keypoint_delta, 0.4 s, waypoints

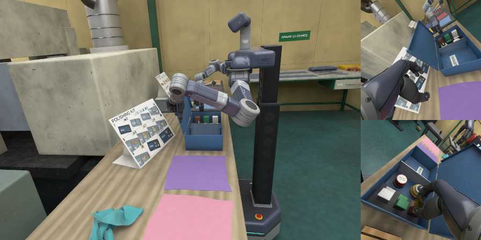R 122 463 1430, 0 100 1, -19 1 -98, 22, tips 15 27 125, 24 64 125, 7 64 125, -10 43 56, -22 42 51. L -32 337 950, -3 98 17, 19 18 -97, 55, tips 15 -12 124, 24 -82 125, 6 -82 125, -10 -40 66, -21 -40 60. Base. Camera 603, -3 35 94, 100 8 0

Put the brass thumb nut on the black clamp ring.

R481510439496501482504500511t502515496i499492498m499494498r500500500l500500501 L500500499501501497499499505t500501500i500500500m500501500r500500500l500500500 B500500500
